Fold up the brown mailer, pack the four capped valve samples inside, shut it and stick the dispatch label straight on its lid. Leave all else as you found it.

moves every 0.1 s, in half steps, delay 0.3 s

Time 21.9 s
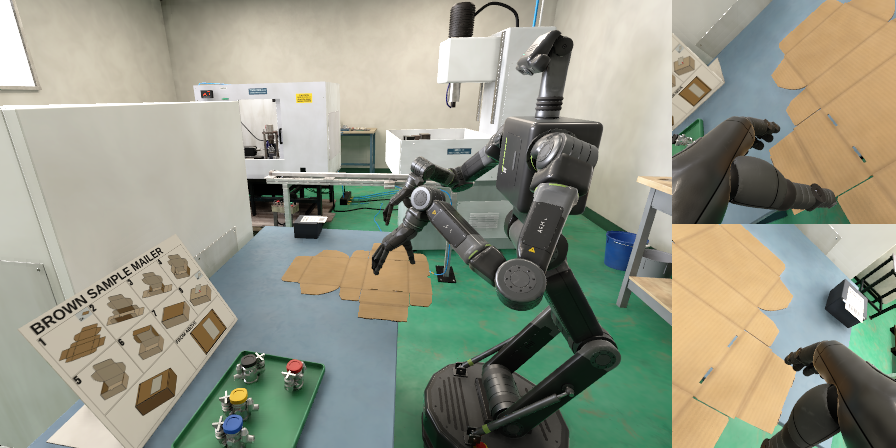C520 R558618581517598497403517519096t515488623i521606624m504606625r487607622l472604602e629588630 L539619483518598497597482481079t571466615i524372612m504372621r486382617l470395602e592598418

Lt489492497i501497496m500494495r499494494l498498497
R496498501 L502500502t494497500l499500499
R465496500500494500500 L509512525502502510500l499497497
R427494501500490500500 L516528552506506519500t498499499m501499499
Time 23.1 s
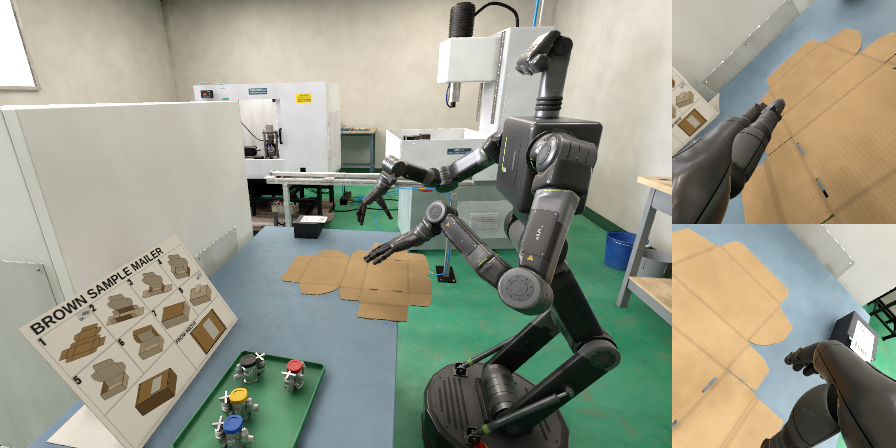C520 R527617582520598499402520504096t515488623i521606624m504606625r487607622l472604602e605585619 L544631505490599504596510473030t556396574i527357597m505346601r482355598l461382591e603609427

R405492501500486500500 L521538567507508525500e530520533
R407494501500488502500 L520538565509508525500e533520535
R417494501500488502500 L519534558508506523500t498499500e530516533
R427494501500490502500 L517528550506506519500t501500500
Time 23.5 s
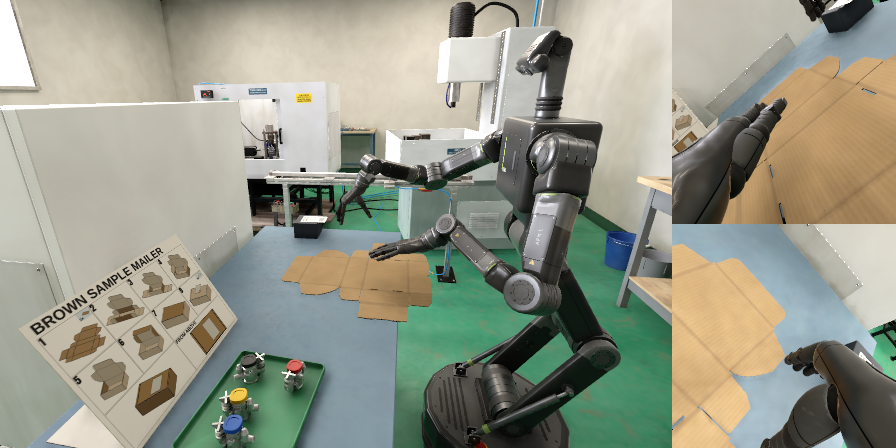C520 R506616582521598501402521493096t515488623i521606624m504606625r487607622l472604602e590577608 L547639520473596510590529469031t557397574i527357597m505346601r482355598l461379588e610614434

R437492501500492502500 L514526542505504515500t501500500
R464496501502494502500 L511536524504504509500t500500501
L505546507t499500500
L502552500
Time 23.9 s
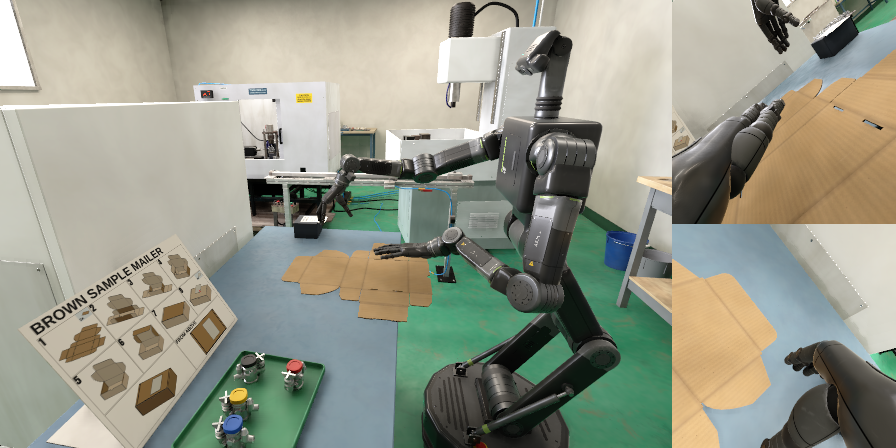C520 R489615583521598502403521485096t515488623i521606624m504606625r487607622l472604602e577565595 L550646532459590516583544466030t556396574i527357597m505346601r482355598l461379588e616617441

L502552500
L502554500e504502509
L500550500e502502510
L500538498e501502508
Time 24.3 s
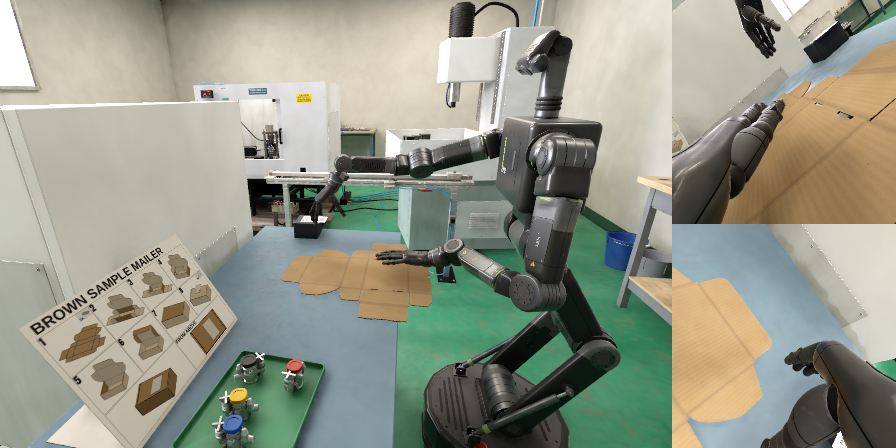C520 R486615583521598504404521483096t515488623i521606624m504606625r487607622l472604602e576563593 L550656534457588518582547466030t555396574i527357597m505346601r482355598l461379588e619618443

L502526498e503502506
R502496498 L504518499e501502506
L502518500500500502500t499500500
L498518498501498508500l500499497
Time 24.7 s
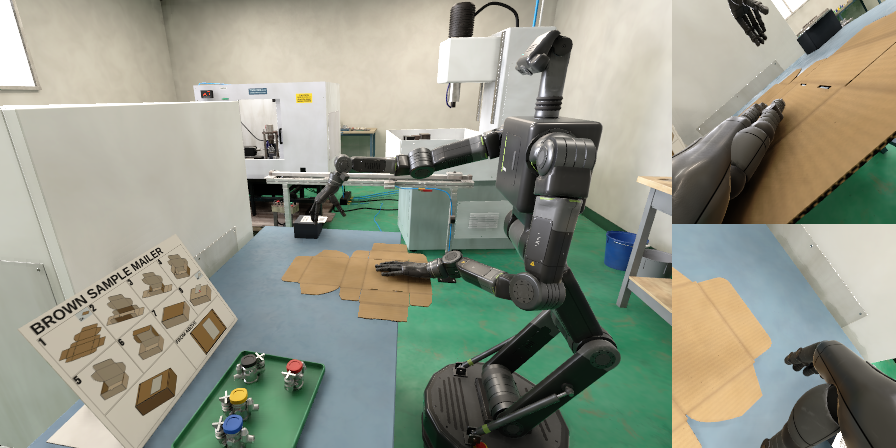C520 R486615583521598504404521483096t515488623i521606624m504606625r487607622l472604602e576563593 L550666534457588518582547466030t556396574i527357597m505346601r482355598l461379588e619618445

L496516499501498516500t499500501
L494516499500500520500l500499498
L492516499500500520500l499499498
L491516498502500520500t501500501m500501500l500499497
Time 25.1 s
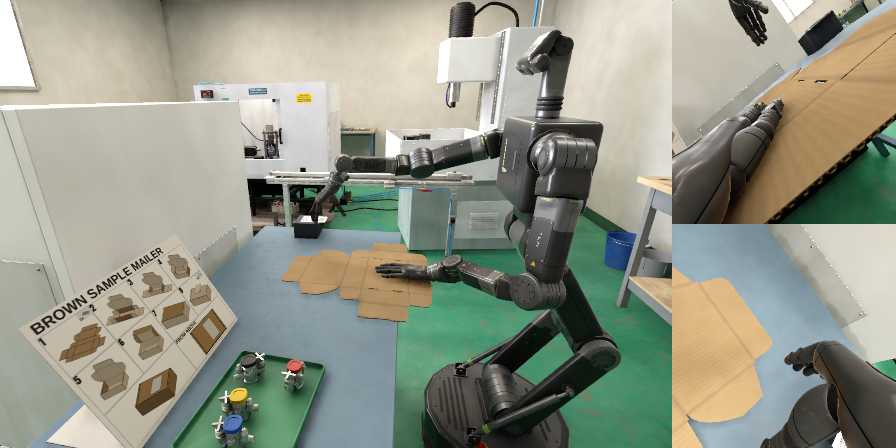C520 R486614583520598504404521483096t515488623i521606624m504606625r487607622l472604602e576563593 L550667535452586520579552468029t554395574i527356596m505346601r483355597l461378586e620618446

L489514498502500522500t501501501i500501501l500499497
L487514498502498522500t501501501m500501500r500501501l500499497
R498504500 L487514496502498520500t500501501i500501501m500500499l500499497
R498532500 L489514496500500512500i500501502m500501500l500499496
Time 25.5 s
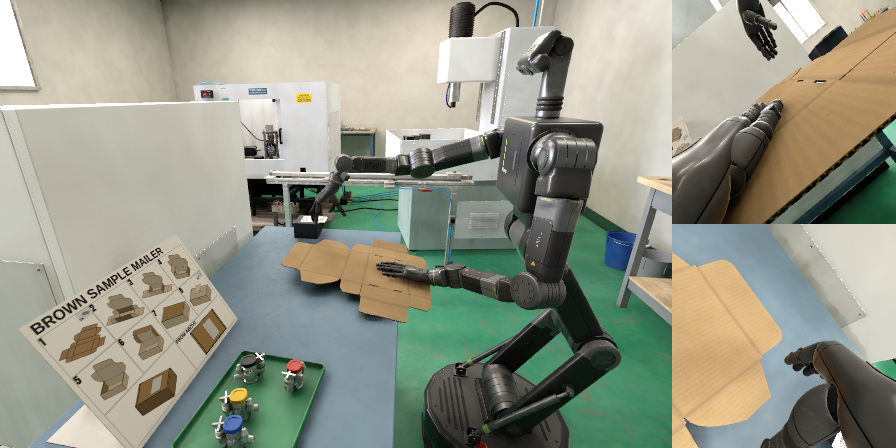C520 R486614583520598504404521483096t515488623i521606624m504606625r487607622l472604602e576563593 L548667536440577522570564469029t556396574i527356596m504346602r482355597l460377586e620619448

R498564498 Lm500501500l500498495
R500582500 Lt502501501m499500498l500499496
R500578500 Li499500500m499499498l500501502
R504562499 Lt503501501i500501501m499499497l500502504
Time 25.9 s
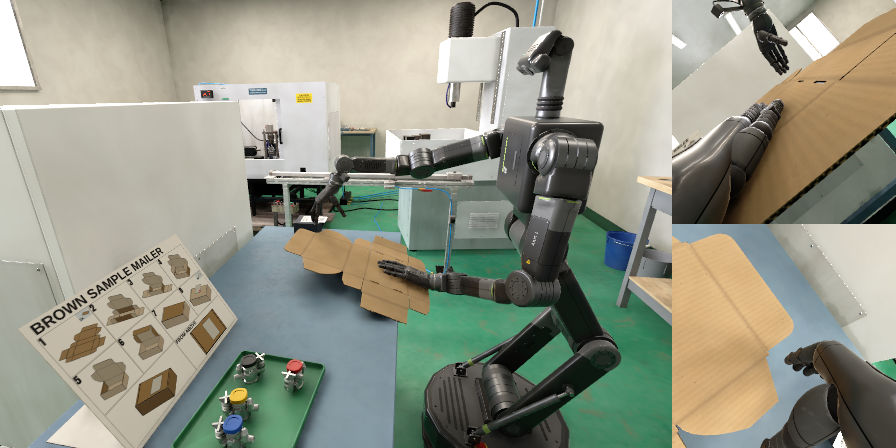C520 R486619583520598504404521483096t515488623i521606624m504606625r487607622l472604602e576565590 L546666536431568524562573471029t553395574i527357597m505347603r482355597l460377584e618618449

R510542498 Li500501501m500500498l500503505
R514524499 Lt503502501i501500500m500498495r501501501l500500501
R518512499i500499500 Lt500501501m500497494l500500501
R520506496i501497501 L499514494494498489500t501501501m500497493l500500501
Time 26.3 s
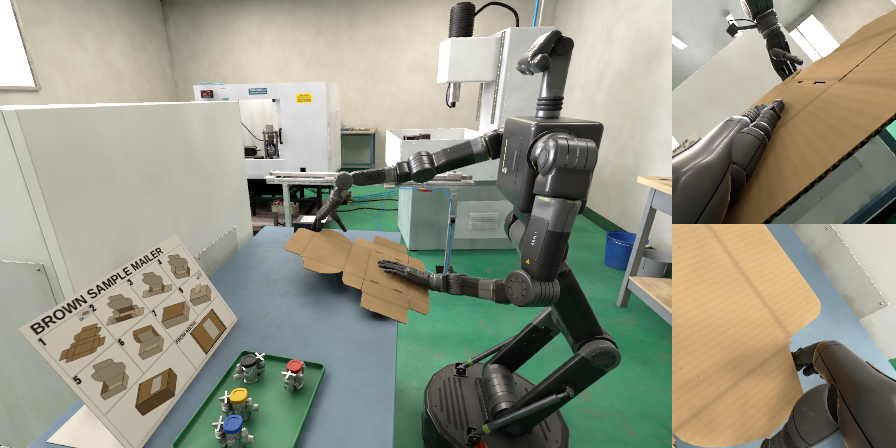C520 R487634583521598504404521483096t515488623i521606624m504606625r487607622l472604602e576568586 L546666536431568524562573471030t556396574i526356597m504346602r482355597l460377585e618619449

R515504495 L505514493492498479500m500500501l500501501
R511502494i502494502 L507512495491498473500i500501501m500501502r500503503l500503503
R511502494500498498500i503493503 L505512495491498471500m500504506l500504504
R513502494i503493503 L505512495491500471500r499502503l500500499
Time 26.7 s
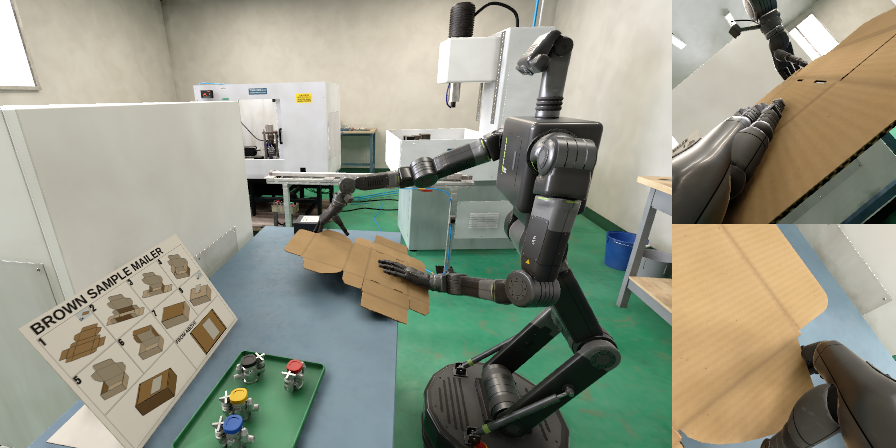C520 R489635583520598503403520484096t515488623i519610622m504606625r487607622l472604602e580573591 L547667536434571524565570470032t556396574i527355596m504343596r483354596l460376584e620619448

R511502494i504493503 L505514495493500471500i500501501
R511504494i503492503 L507516495493498471500m500500501r500502502e491498498
R511502494i503493502 L507516495493498473500t500501501m500501501r500502502l500500498
L503516495492500481500m500501501l500500498
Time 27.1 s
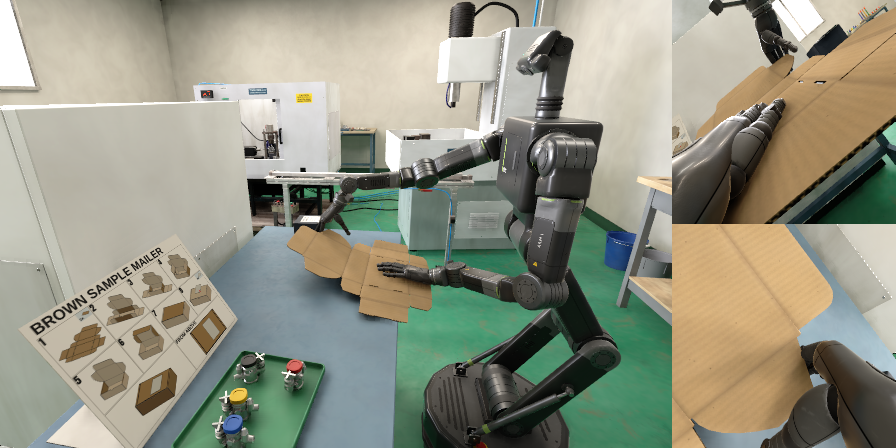C520 R490634582520598502403520485096t515488623i520608623m504606625r487607622l472604602e581574593 L550667535448583521576556467030t556396574i527356596m504347601r482355598l460378587e623619447

Ri502496501 Ll500500498
Lt500501501i499501501l499500498
Lt499500501m500502502l499499497
R503498495i502496501 L501518496t501501501i499501502m501502503r500503504l499499496
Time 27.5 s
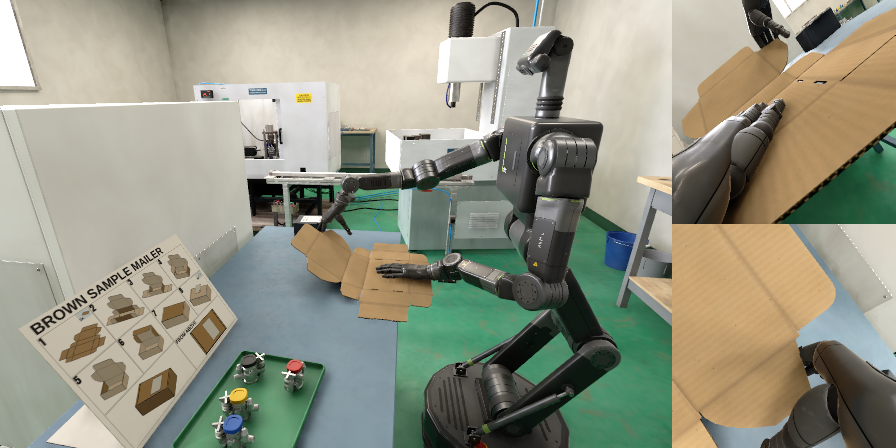C520 R492635582521598503403521485096t515488623i521603625m504606625r487607622l472604602e582575594 L551667535459589519583545466030t555396574i527356596m504346600r483354596l460377585e621618446

R515480493502500500500i501495501 Li499502502l499498495
R526462489502504500500i501495502e524512540 Lt500500501r500504504
R534454486500508500500i501495502 Li500501501r500503503l500500501
R538454485500510500500i501494501 Lt500501501i500502503r500503504l500499501
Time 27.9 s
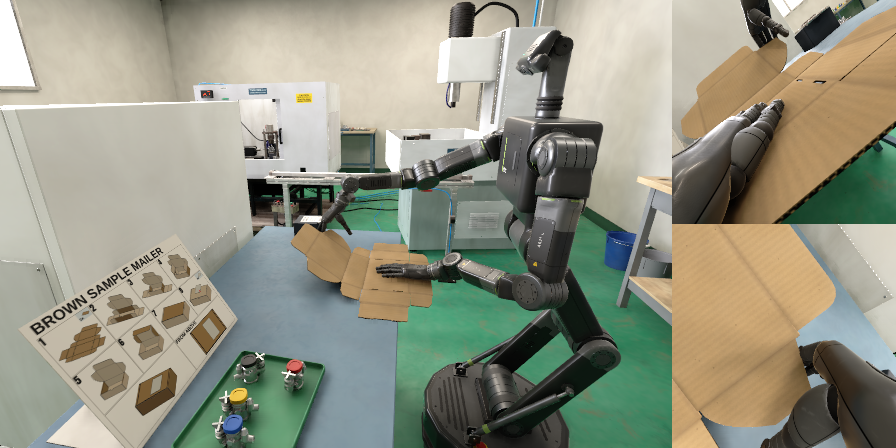C520 R493633582521598503403521485096t515488623i522601625m504606625r487607622l472604602e583576595 L551667535459589519583545466031t555396574i527355596m504345600r482354596l459376583e621618446

R544454484500510498500 Lt500501501r500504505l501501502
R549454481502512498500i500496501 Ll501502503
R557450479502514500500i500496501 Li500502502r500506506
R565450478500514498500 Lt500500502r500505505
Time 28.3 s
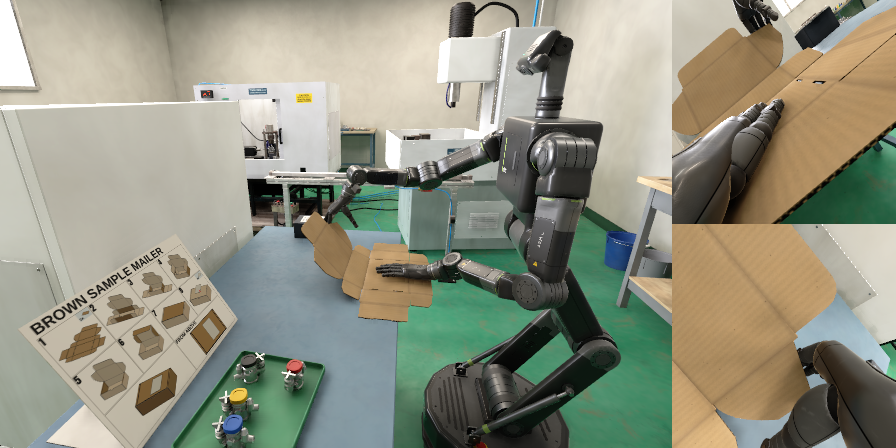C520 R500623580520598501402520493096t515488623i522596626m504606625r487607622l472604602e588578604 L551667535459589519583545466030t554396574i527355596m504345600r482354596l459375582e621618446

R571454479500512498500 Lm500503504r500504504
R575460478500510498500 Lt501501501i500503503r500505505
R578466480500508498500i500499501 Lt499501501m501503503l500501501
R580472481i500500501 Lt502502501i500504504m501505505
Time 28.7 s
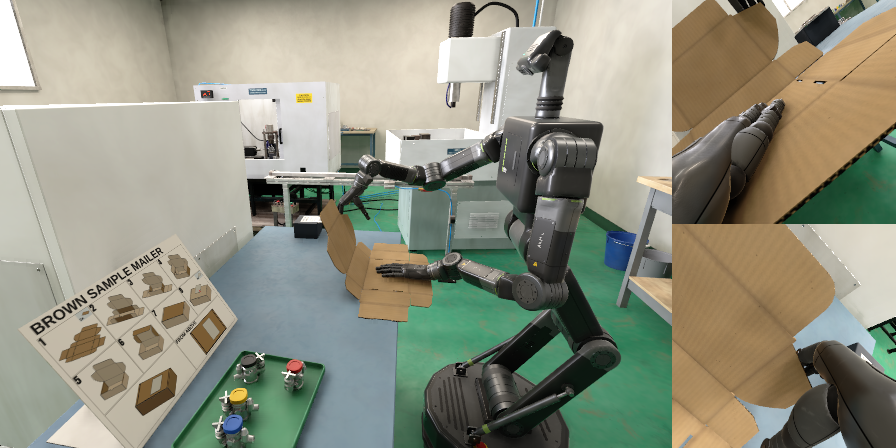C520 R513613576520598499402520504096t515488623i521593627m504606625r487607622l472604602e595581610 L551667535459589519583545466031t556396574i526356596m504345601r482354596l460376584e621618446

R582480483i500501500 Lt501501501r500505506
R580486483502500498500i500503499 Lt500500501m500504504r500505506
R582494483i500505498e535510524 Lt500500501i500503504m500503503
R583500485i500508497 Lt500500501i500504504m500503502
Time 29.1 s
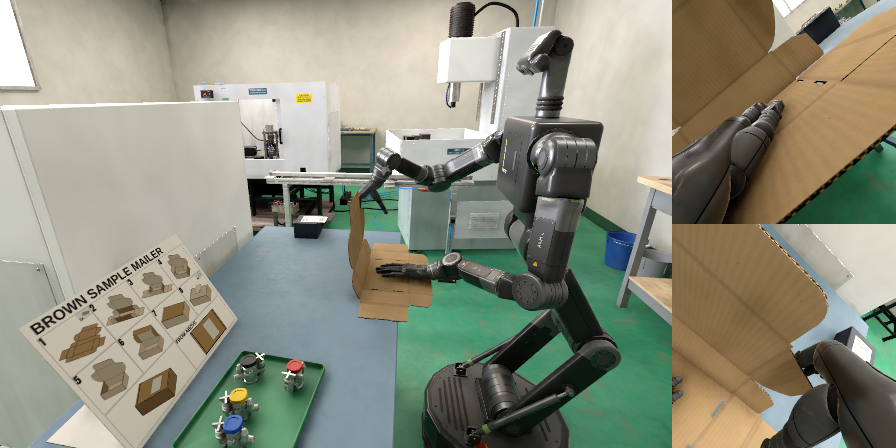C520 R530607572520598498402520507096t515488623i521595627m504606625r487607622l472604602e602585616 L551666535458589519582546466030t555396575i527357597m505346602r482355597l460377585e621618446

R581510485i500509497 Lt501501500i500503504m500503502
R578520484i500509497 Lt502501500i500503503m501504503
R574532484i500508497 Lt501501500m501502500r501504504
R569542487i500507497 Lm500501500
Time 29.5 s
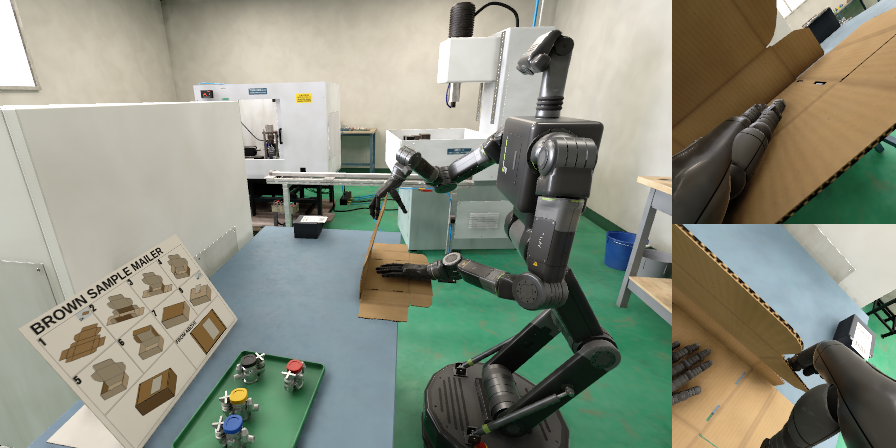C520 R548607568520598498402520508096t515488623i521599626m504606625r487607622l472604602e610588620 L551666535458589519582546466029t555396575i527357597m504347602r482355598l460377585e621618446

R557552489i501506497 Lt501500501m500501498
R543560492 Lt500500501m500502500
R525554493i501505498 Lm500502500
R511544496 Lt501501501m500502501
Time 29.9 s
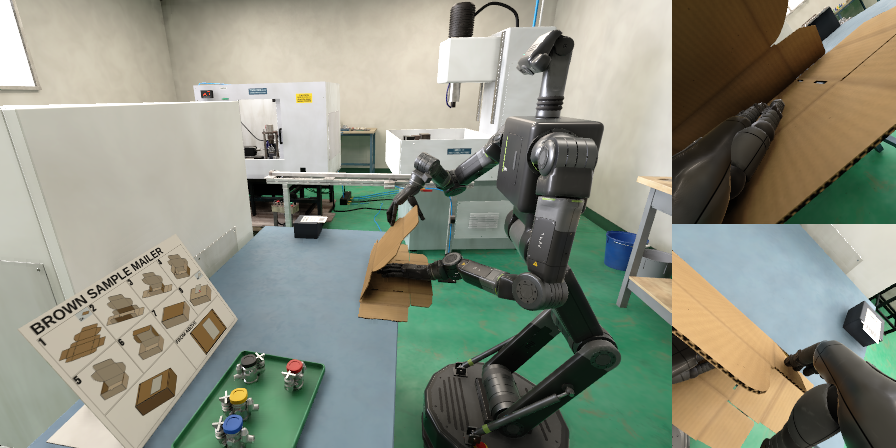C520 R563616566520598499402520508096t515488623i520605624m504606625r487607622l472604602e621592623 L551667535459589519582545466030t555396574i527356596m505346600r483355597l460377585e621618446

R504534497 Lt501501501m500502502
R496520499 Li500504505r501505506
R486480503 Lm499501503
R476438504 Lr501506506l501501501
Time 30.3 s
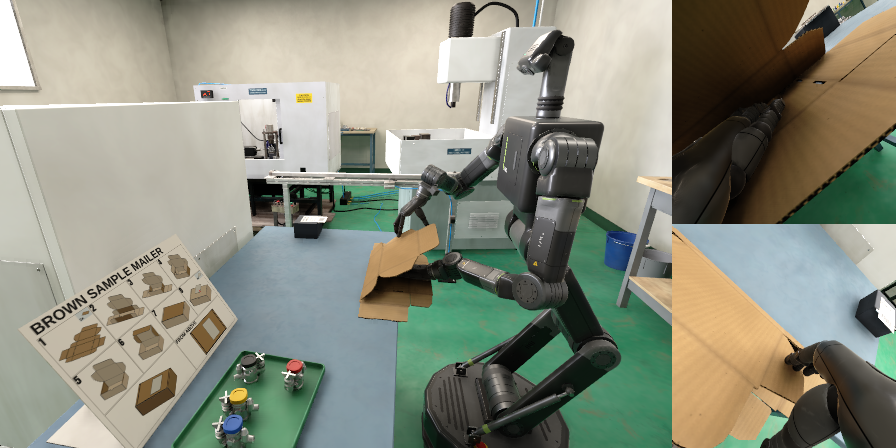C520 R567625565520598498402521508096t515488623i521606624m504606625r487607622l472604602e628595624 L551667535459589518583545466029t555396574i527356596m505347599r482355597l460377585e621618446

R458422506 Lm499502503
R441430509i500502499 Lm499502503
R425446512 Lm500503504
R417460513e443472488 Lm500504505r501506507
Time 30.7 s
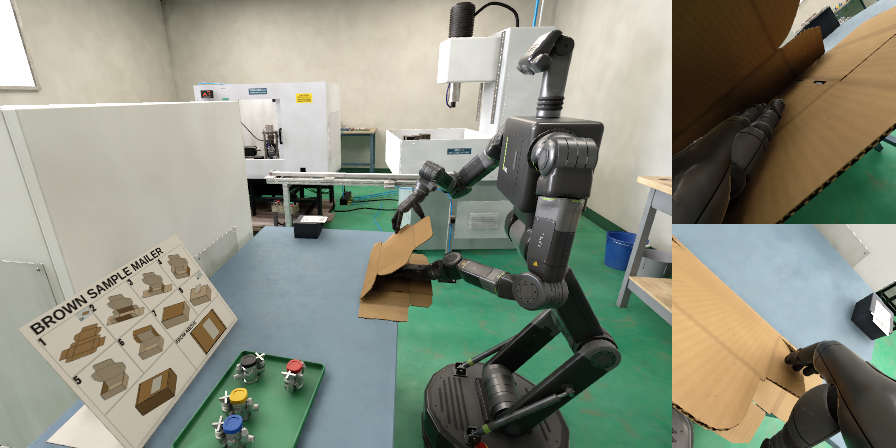C520 R563616566520598498402520508096t515488623i521607624m504606625r487607622l472604602e621593623 L551667535459589518583545466030t556396574i527356596m504347600r482355597l460377585e621618446

R411474514e447472487 Lm500503504l500501501
R409484515
R417494513i500501500 Lm499503504
R425500512 Li500504505l500501501
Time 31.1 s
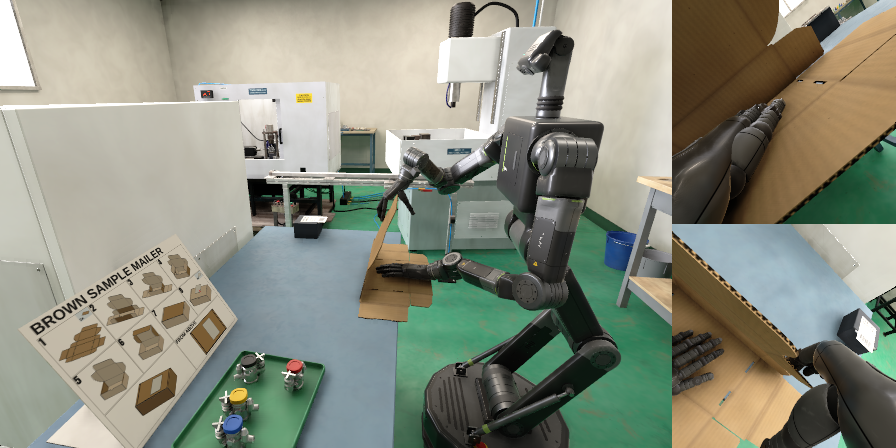C520 R546607569521598498403521507096t515488623i521606624m504606625r487607622l472604602e609587620 L551666535458589518582546466030t556396574i527356597m504347601r482355597l460377585e621618446

R429504513
R433498514501500504500 L501516496i500503504m500503504
R450468526500496510500i500499500 L499500496497500494500i500506506l500501502
R472438536499490518500t500501500m500499500r500499500 L499480494498500498500i500507507
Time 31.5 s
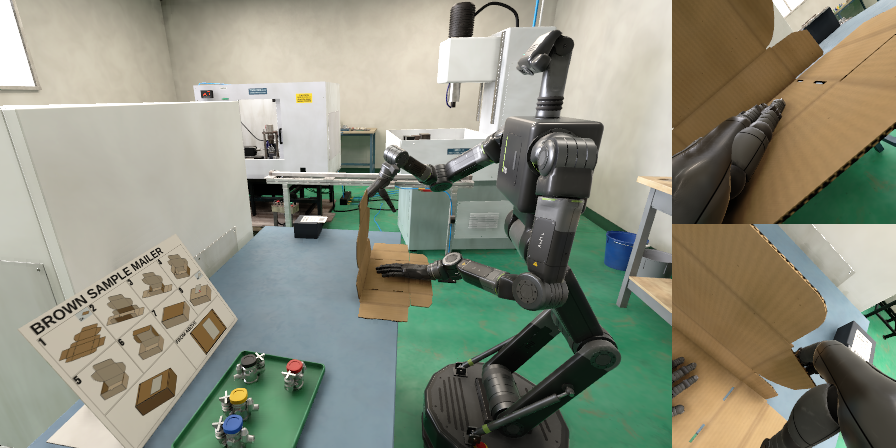C520 R530606572522598498403522507096t515488623i521606624m504606625r487607622l472604602e600583616 L551666535458589518582546466030t556396575i527356597m504346602r482355598l460378585e621618446

R497436529500484520500 L501464492498498502500m500502502l500499500
R520452507501478518500t500502501i500498501m500497500r500498500l500498501 L506456489500496502500t500499499i500502502m500499499r500501501
R541476480501472514500r500498500 L515458483500496502500i500495494m500498497r499496495l500499498
R556492461498468511500t500503501i500496501m500496500r500497500l500498501 L520462474500494502500i500494493m500498497r499495494l500500499
